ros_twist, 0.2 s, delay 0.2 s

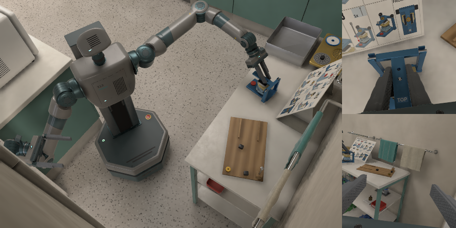R 392 -350 298, 56 82 -8, 83 -56 3, 128. L 476 801 127, 64 15 -75, 23 -97 0, 27. Base. Camera 1214 -120 1551, -49 20 -85, 49 87 -8

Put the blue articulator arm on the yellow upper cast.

right_twist: {linear: {x: 0.000, y: 0.000, z: 0.000}, angular: {x: 0.00, y: 0.00, z: 0.00}}
right_gripper: {position: 0.128}
left_twist: {linear: {x: -0.002, y: 0.000, z: -0.004}, angular: {x: 0.00, y: 0.00, z: 0.00}}
left_gripper: {position: 0.000}
cmd_vel: {linear: {x: 0.000, y: 0.000}, angular: {z: 0.00}}
